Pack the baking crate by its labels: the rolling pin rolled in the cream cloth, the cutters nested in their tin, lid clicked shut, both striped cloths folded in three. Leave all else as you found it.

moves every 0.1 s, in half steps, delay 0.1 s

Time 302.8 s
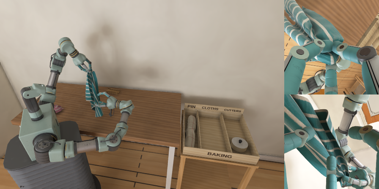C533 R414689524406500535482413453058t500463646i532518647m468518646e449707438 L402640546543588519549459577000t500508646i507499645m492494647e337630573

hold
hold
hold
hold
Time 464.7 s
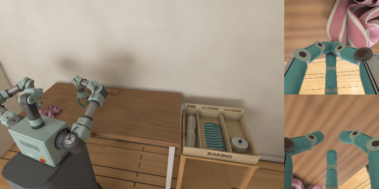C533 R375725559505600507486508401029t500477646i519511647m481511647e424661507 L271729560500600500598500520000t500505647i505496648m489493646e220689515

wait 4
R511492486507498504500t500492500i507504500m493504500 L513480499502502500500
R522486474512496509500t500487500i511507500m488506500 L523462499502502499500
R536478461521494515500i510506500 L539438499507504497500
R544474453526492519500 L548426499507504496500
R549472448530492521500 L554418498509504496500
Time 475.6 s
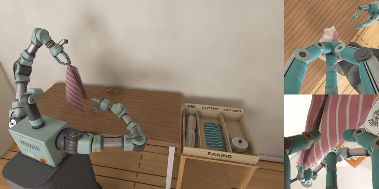C533 R405696528413505550450495414039t500472647i524514646m476514646e487708437 L365624551548586515575468442000t500505647i504496647m489493646e293626529

R496506518465492525500 L492488492500520498500
R498506518468492523500 L492488492500520498500
R498506516468492523500 L492488492500522498500
R498506516468492523500 L492488490500522500500
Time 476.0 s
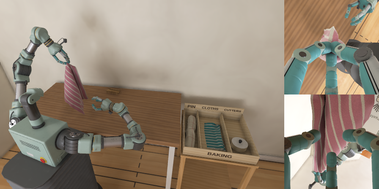C533 R404697531411502545457471415039t500472647i524514646m476514646e486710442 L364622550551586509567467433000t500505647i504496647m489493646e293626528

R498506516465492525500 L492488490500522500500
R496506518465492525500 L492490490502520499500
R498506518465492525500 L492490492500520498500
R496506518466492523500 L492490492500520498500
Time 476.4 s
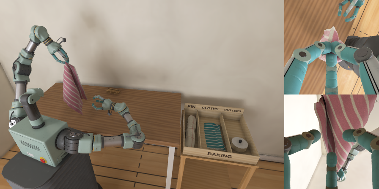C533 R404699534409498541466448421039t500472647i524514646m476514646e485712446 L364621548552586503558468425000t500505647i504496647m489493646e293625527

R498506516465492525500 L491488494500520498500
R498506516465492525500 L492488490500520498500
R498506516467492525500 L492488490500520498500
R496506516468492523500 L492488490500522498500
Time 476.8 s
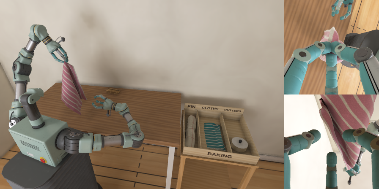C533 R404700537407492537479429433039t500472647i524514646m476514646e484714450 L363619547553585497548467419000t500505647i504496647m489493646e294624526

R496506516468492523500 L492490492500520498500
R497506514473494518500 L494492492500518498500
R498504510480496514500 L494494492500512500500
R497500503490498508500 L495496495
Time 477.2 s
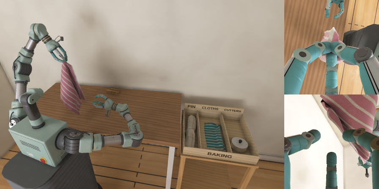C533 R404701540407487535490417445039t500472647i524514646m476514646e482716453 L362618546553585492539467414000t500505647i504496647m489493646e296623525

hold
hold
hold
hold
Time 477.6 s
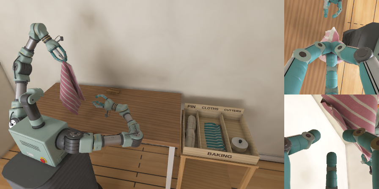C533 R404702540407486535494414449039t500472647i524514646m476514646e482717454 L362617546552585490537467413000t500505647i504496647m489493646e297622524

hold
R496498499
R494498501
hold
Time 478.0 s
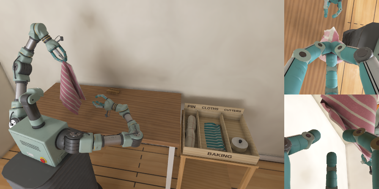C533 R404702540407486535494414449039t500472647i524514646m476514646e482717454 L362617546552585490537467413000t500505647i504496647m489493646e297622524

hold
hold
hold
hold
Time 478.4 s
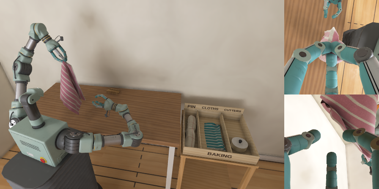C533 R404702541407486535494414449039t500472647i524514646m476514646e482717454 L362617546552585490537467413000t500505647i504496647m489493646e297622524

hold
hold
hold
hold
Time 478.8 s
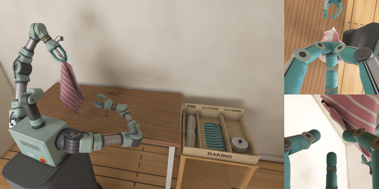C533 R404702541407486535494414449039t500472647i524514646m476514646e482717454 L362617546552585490537467413000t500505647i504496647m489493646e297622524

hold
hold
R489500504501498504500
R478502507502494509500
R462506514505490515500
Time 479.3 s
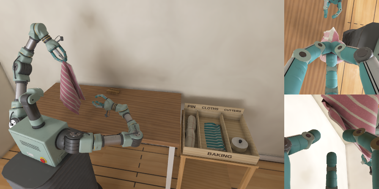C533 R404702541407485535494414449039t500472647i524514646m476514646e482717454 L362617546552585490537467413000t500505647i504496647m489493646e297622524

R453508518506488520500
R448512519507486522500
R448512519507486524500
R446508518507488522500
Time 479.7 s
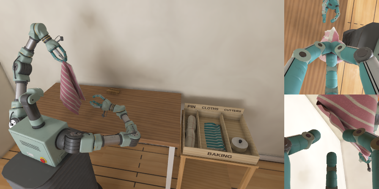C533 R397703543407475528507416446039t500472647i524514646m476514646e476725461 L362618546552585490537467413000t500505647i504496647m489493646e297622524

R447502516506490520500
R447494514
R448486512503496507500
R448480510
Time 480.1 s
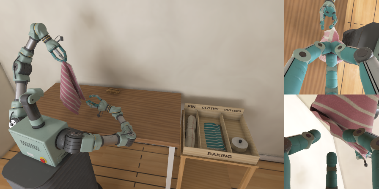C533 R388704546409463521520419444039t500472647i524514646m476514646e468733469 L362618546552585490537467413000t500505647i504496647m489493646e297622524

R449478508
R457480506
R468486505
R483490502
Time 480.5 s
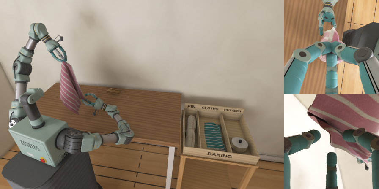C533 R380701548410462520521420444039t500472647i524514646m476514646e465733474 L362617546552585490537467413000t500505647i504496647m489493646e297622524

R492494500
hold
hold
Rt500505500i497498500m503498500
Rt500506500i496498500m504498500
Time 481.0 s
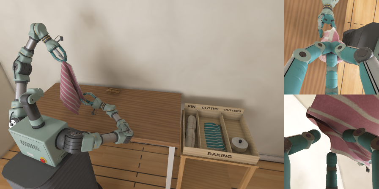C533 R378700549410462520521420444039t500472647i524514646m476514646e464733476 L362617546552585490537467413000t500505647i504496647m489493646e297622524

Rt500506500i496498500
Rt500506500i496498500m504498500
Rt500506500i496498500m504498500
Rt500506500i496498500m504498500
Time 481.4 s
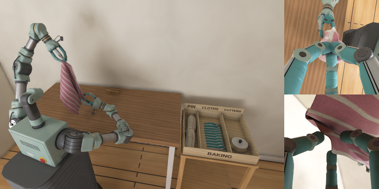C533 R378700549410462520521420444028t500480647i520511646m480512646e464733476 L362617546552585490537467413000t500505647i504496647m489493646e297622524

Rt500506500i496498500m504498500
Rt500506500i496498500m504498500
Rt500506500i496498500m504498500
Rt500506500i496497500m504497500
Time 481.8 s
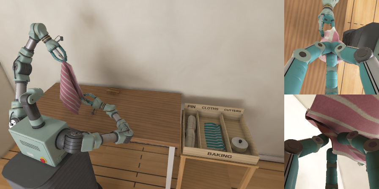C533 R378700549410462520521420444016t500488647i515509647m485509646e464733476 L362617546552585490537467413000t500505647i504496647m489493646e297622524

Rt500506500i496497500m504497500
Rt500506500i496497500m504497500
Rt500506500i495498500m504498500
Rt500506499i495497499m504498500
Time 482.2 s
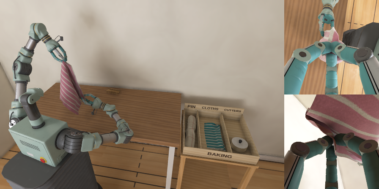C533 R378700549410462520521420444005t500494648i511507647m489506647e464733476 L362617546552585490537467413000t500505647i504496647m489493646e297622524

Ri494496499m505497500
Ri498497498m505497499
Rm506496499
Rm507496499
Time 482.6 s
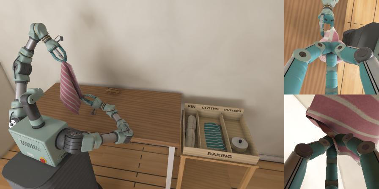C533 R378700549410462520521420444002t500495649i511508648m492505648e464733476 L362617546552585490537467413000t500505647i504496647m489493646e297622524

hold
Rt500508496i493495496m507495495
Rt500514493i486491492m515491490
Rt500519489i479487487m521487484
